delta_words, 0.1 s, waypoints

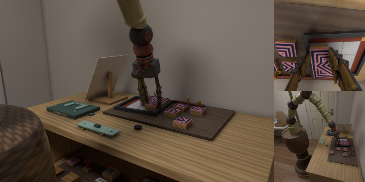R 59 257 882, 16 94 30, -88 0 47, 49. Base. Camera 319, 0 24 97, 100 1 0

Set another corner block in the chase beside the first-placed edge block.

R right 2 down 7 away 1 close 5 B501500500
